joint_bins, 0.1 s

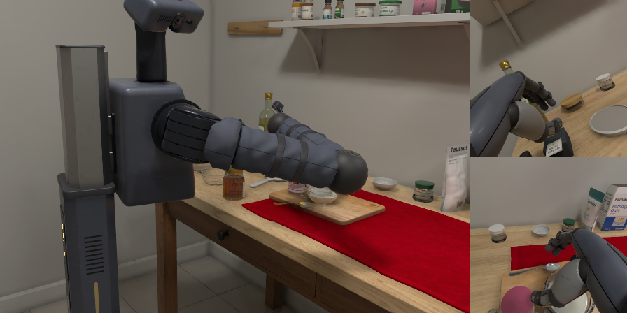R joints 74 23 -80 115 20 -82 116, 562 48 904, 36 51 -78, 92 -31 23, 70, tips 15 4 124, 24 89 125, 6 90 125, -10 40 66, -21 39 60. L joints 91 105 -113 123 -51 -18 140, 498 426 891, 72 -16 -68, -69 -5 -72, 22, tips 18 -28 124, 21 -65 126, 4 -65 125, -12 -88 117, -24 -77 103. Torso joints 556. Base. Camera -241 -1083 1230, 42 88 -23, 90 -43 2

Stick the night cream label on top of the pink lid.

124 125 130 128 121 117 140 187 128 128 128 128 128 128 128 128 128 128 128 128 128 128 128 132 129 120 123 106 124 139 58 128 128 128 128 128 128 128 128 128 128 126 129 128 127 128 128 128 128 128
